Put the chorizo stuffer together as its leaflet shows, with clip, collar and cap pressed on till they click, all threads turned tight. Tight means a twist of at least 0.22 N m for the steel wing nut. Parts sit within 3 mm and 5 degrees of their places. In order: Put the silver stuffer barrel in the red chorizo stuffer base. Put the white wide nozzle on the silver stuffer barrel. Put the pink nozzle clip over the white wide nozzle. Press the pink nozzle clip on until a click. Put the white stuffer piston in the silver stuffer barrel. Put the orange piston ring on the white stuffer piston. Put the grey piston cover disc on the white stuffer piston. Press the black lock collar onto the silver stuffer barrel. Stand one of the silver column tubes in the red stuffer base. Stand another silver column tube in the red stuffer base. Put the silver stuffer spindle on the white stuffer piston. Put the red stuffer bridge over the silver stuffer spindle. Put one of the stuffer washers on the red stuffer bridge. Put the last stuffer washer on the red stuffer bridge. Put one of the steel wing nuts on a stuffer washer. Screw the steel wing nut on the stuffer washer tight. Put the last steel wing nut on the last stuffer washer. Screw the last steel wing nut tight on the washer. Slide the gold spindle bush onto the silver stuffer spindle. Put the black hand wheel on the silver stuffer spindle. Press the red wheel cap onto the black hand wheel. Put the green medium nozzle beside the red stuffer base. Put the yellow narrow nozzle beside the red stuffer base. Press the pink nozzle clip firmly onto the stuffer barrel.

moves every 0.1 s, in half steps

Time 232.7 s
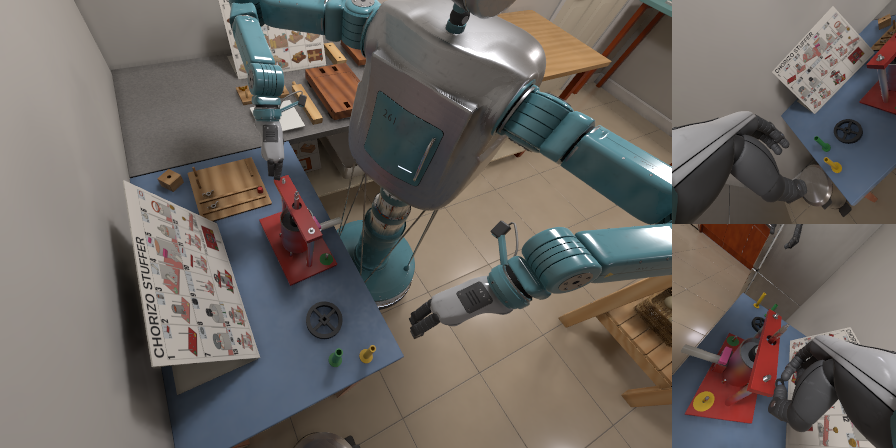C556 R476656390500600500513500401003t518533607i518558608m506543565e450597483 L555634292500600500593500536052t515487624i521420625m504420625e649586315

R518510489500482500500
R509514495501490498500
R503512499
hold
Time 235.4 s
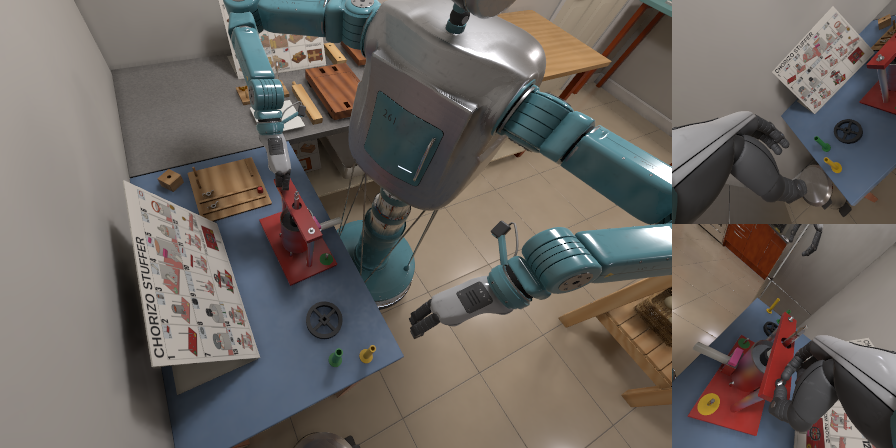C556 R478662389500600500523500403003t517533607i518558608m506544564e449599479 L555634292500600500593500535052t515487624i521420625m504420625e649586315

Rt500498500i500502500
Rt500497500i500503500
Rt500493500i499508500m500499504
Rt500496500m500499507
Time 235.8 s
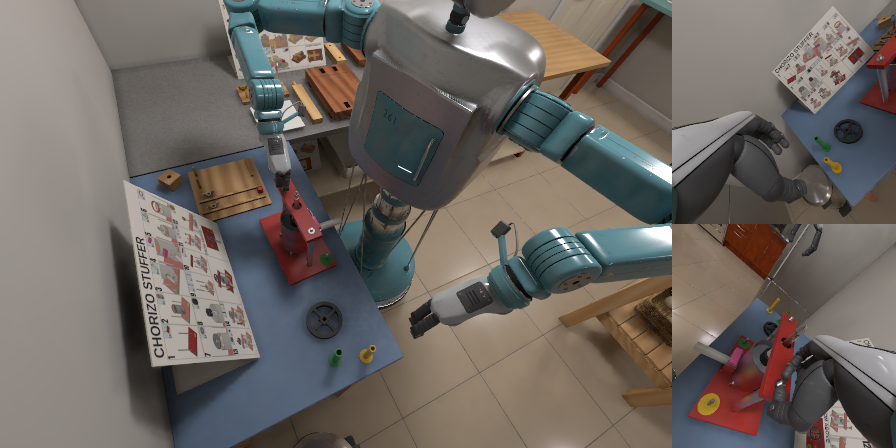C556 R478662389500600500523500403009t517529607i518562608m506544565e449599479 L555634292500600500593500535052t515487624i521420625m504420625e649586315

Ri499505499m500499507
Rm500500505
Rm500500503
R500494500
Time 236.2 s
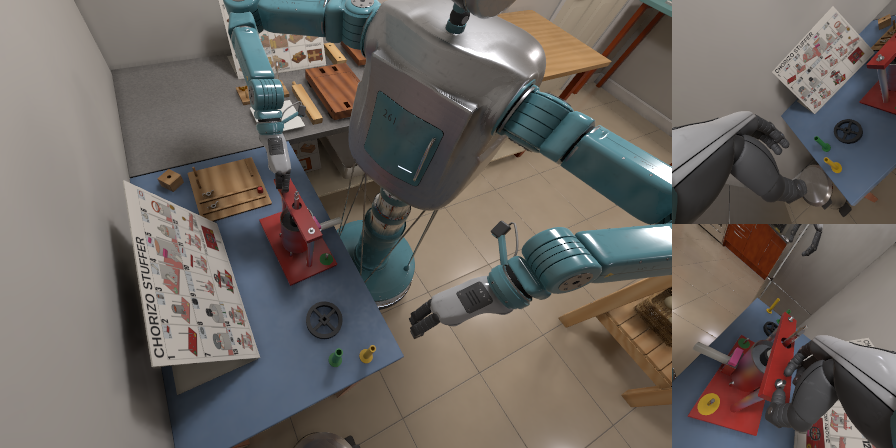C556 R478662389500600500523500403013t517527607i517567608m506543573e449599479 L555634292500600500593500536052t515487624i521420625m504420625e649586315

R500484500m500500501
R497474501
R490468502499498502500
R486470502500496500500
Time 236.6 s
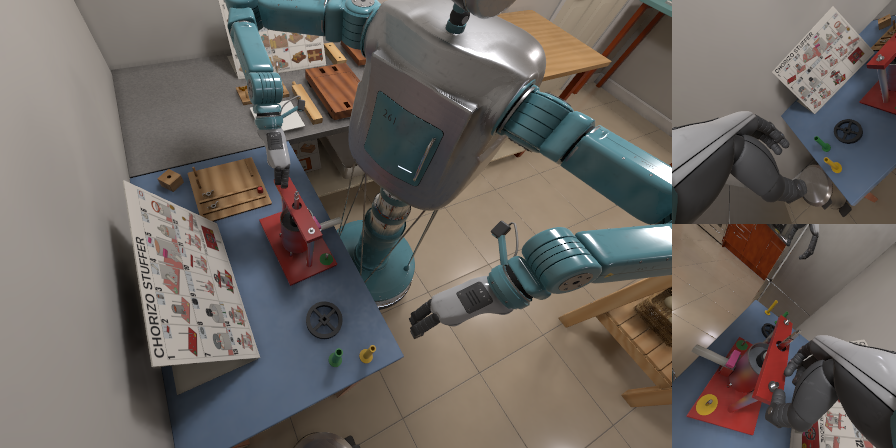C556 R477658389500600500523500403013t517527607i517567608m506543574e449597480 L555634292500600500593500536052t515487624i521420625m504420625e649586315

hold
hold
R500500500
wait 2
Rt500499502i499502504
Rt501490511i498512513
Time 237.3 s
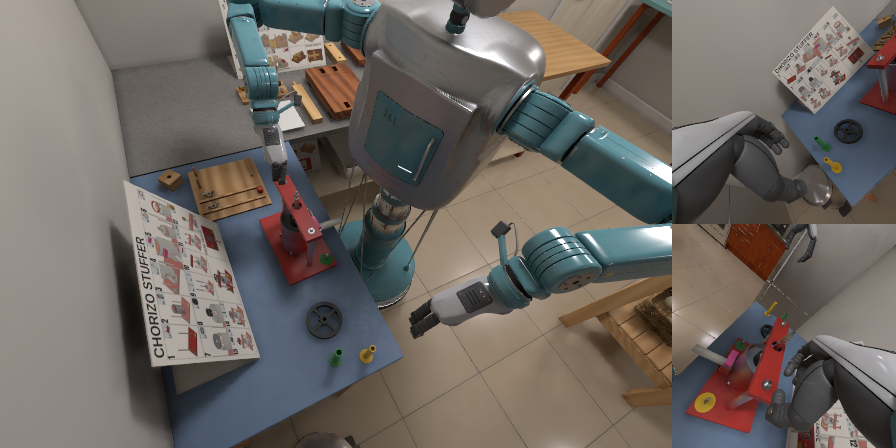C556 R476656389500600500524500403014t517527607i517568609m506543574e449596480 L555634292500600500593500536052t515487624i521420625m504420625e649586315

Rt501477517i498527517
Rt500467513i499530511m500500501
Rt499473505i501523502
Rt498485499i501511498
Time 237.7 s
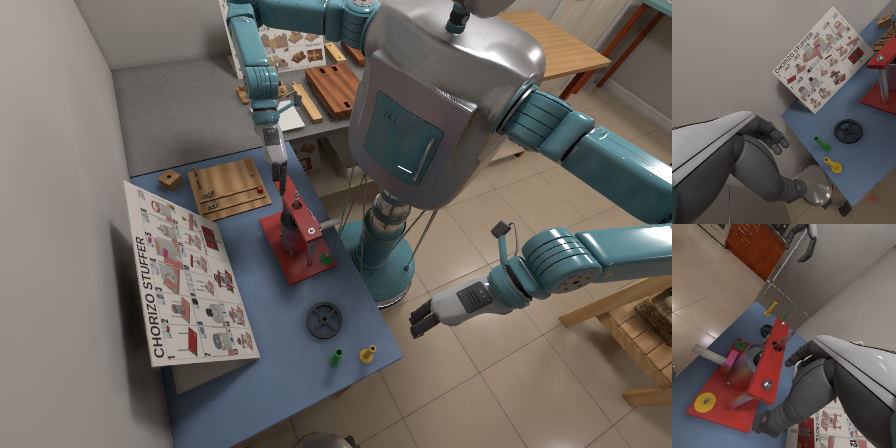C556 R476656389500600500524500403063t518495624i515601625m506543574e449596480 L555634292500600500593500536052t515487624i521420625m504420625e649586315

Rt497493499
Rt498497499
Ri500501500
hold
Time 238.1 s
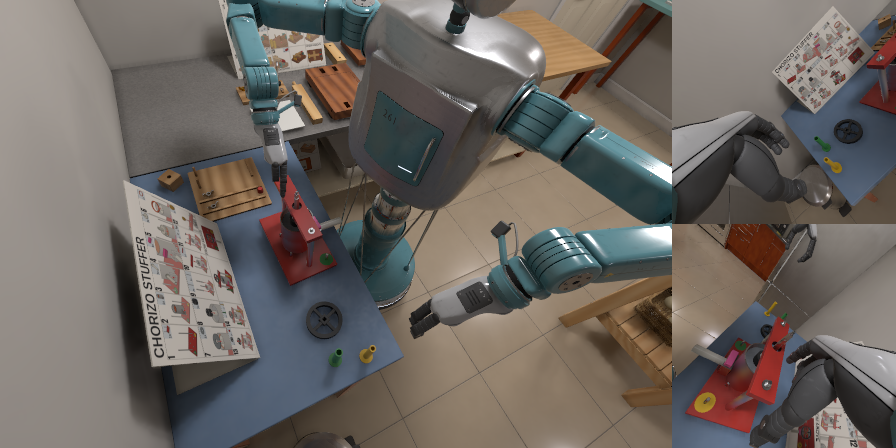C556 R476656389500600500524500403071t515488623i515606623m506543574e449596480 L555634292500600500593500536052t515487624i521420625m504420625e649586315

hold
hold
hold
R478500505500492500500t500506502i500493502
R454500509500486500500t500512502i500488502
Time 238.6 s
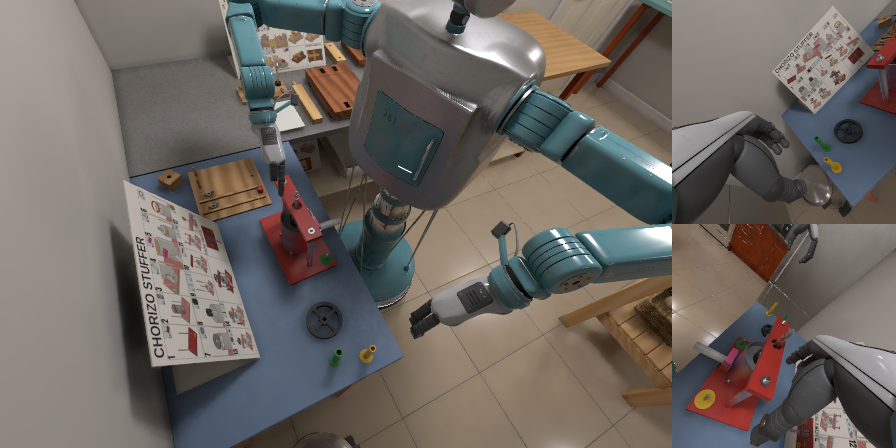C556 R473656390500600500528500404066t515491624i515601625m506543574e449596481 L555634292500600500593500536052t515487624i521420625m504420625e649586315

R429502515500480500500t500516501i500484501
R416506518500474500500i500488500
R409512519500472500500t500509499i500490499
R409516519499472502500t500510500i500489500
